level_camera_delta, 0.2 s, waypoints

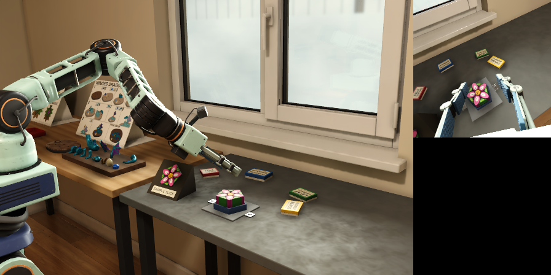R 39 394 1124, 68 65 34, 46 -2 -89, 73. Base. Camera 1343, -1 27 96, 100 4 0

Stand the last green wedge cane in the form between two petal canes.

R483483491500500500507 B500500500
